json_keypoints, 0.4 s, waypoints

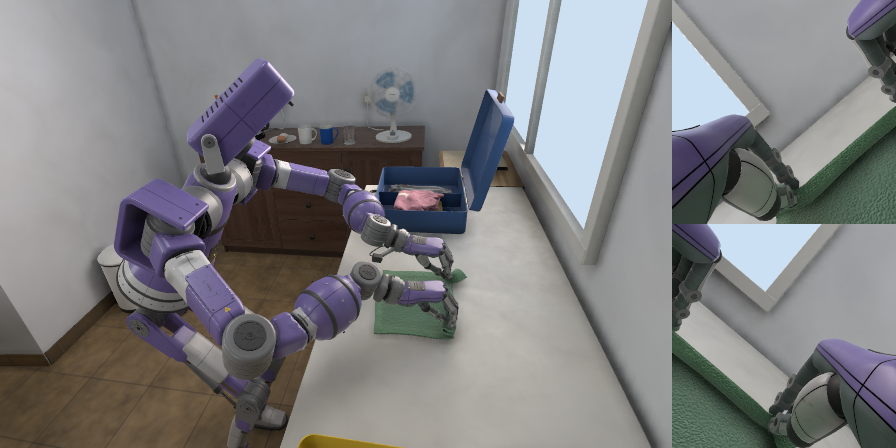R 682 -89 38, 54 0 -84, 83 15 53, 0, tips 16 37 124, 22 51 126, 3 50 126, -13 48 122. L 679 76 38, 54 1 -84, -84 12 -53, 0, tips 16 -41 124, 23 -54 127, 4 -41 121, -13 -47 122. Base. Camera 631 -801 690, -24 84 -49, 97 23 -7
{"right": {"points": [616.9, -89.1, 138.7, 673.4, -90.1, 32.4, 690.0, -87.1, 43.1], "thumb": [16.1, 37.4, 124.5], "index": [21.8, 50.7, 125.8], "middle": [3.5, 49.5, 125.8], "ring": [-13.0, 47.6, 122.0]}, "left": {"points": [614.2, 74.7, 138.9, 670.5, 77.3, 32.4, 687.2, 74.8, 43.1], "thumb": [16.0, -41.2, 123.8], "index": [22.9, -54.3, 126.8], "middle": [4.2, -41.0, 121.0], "ring": [-12.8, -46.8, 121.9]}, "base": [0.0, 0.0, 0.000]}

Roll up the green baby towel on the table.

{"right": {"points": [606.0, -89.7, 132.8, 667.7, -90.5, 29.4, 683.8, -87.5, 40.9], "thumb": [20.2, 74.2, 105.2], "index": [18.6, 27.3, 113.3], "middle": [4.9, 39.4, 119.5], "ring": [-13.0, 47.5, 122.0]}, "left": {"points": [602.6, 74.4, 133.1, 664.7, 77.2, 30.0, 680.8, 74.7, 41.5], "thumb": [20.4, -75.1, 105.1], "index": [17.8, -26.5, 113.0], "middle": [4.9, -39.2, 119.6], "ring": [-12.8, -47.7, 121.8]}}
